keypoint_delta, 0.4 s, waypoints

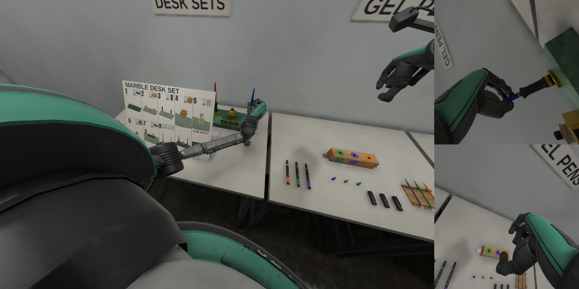R 445 230 364, 0 100 -1, 50 0 87, 26, tips 16 18 107, 16 76 108, 6 43 75, -10 40 66, -22 39 60. L 167 432 623, -24 -1 97, -96 12 -23, 5, tips 14 -36 125, 24 -54 126, 6 -56 125, -10 -42 58, -22 -42 52. Base. Head 35 49. Camera 564, -1 77 64, 100 2 0

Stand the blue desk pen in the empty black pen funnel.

R500500500497500496502500504t500500500i500500500m500500499r500500500l500500500 L500501500496500498504499500t500501500i500499500m500499500r500500500l500500500 B500500500
